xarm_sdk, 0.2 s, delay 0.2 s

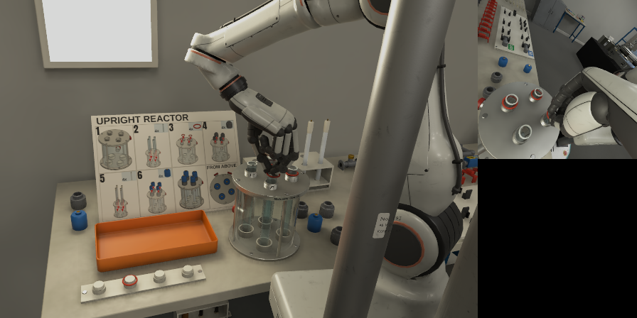R 399 150 244, -2 -9 -100, -38 -92 9, 0, tips 21 59 175, 33 76 176, 9 77 176, -14 57 90, -30 56 81. Base. Camera -405 374 642, 89 -16 -42, -15 -99 7
arm.set_servo_cartesian([398.8, 150.1, 243.8, 175.0, -0.6, -22.7])
arm.set_gripper_position(0)
arm.move_thumb(21.4, 58.7, 174.8)
arm.move_index(33.0, 75.8, 176.5)
arm.move_middle(8.7, 76.6, 176.0)
arm.move_ring(-13.9, 57.1, 89.9)
arm.move_little(-29.8, 56.2, 80.7)
base.move(0.0, 0.0, 0.0)

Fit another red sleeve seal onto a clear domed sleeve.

arm.set_servo_cartesian([397.2, 148.8, 249.1, 174.2, 1.4, -22.7])
arm.set_gripper_position(1)
arm.move_thumb(22.2, 56.4, 175.1)
arm.move_index(33.0, 79.5, 177.4)
arm.move_middle(8.7, 80.1, 177.0)
arm.move_ring(-14.3, 57.2, 88.8)
arm.move_little(-29.3, 56.9, 79.3)
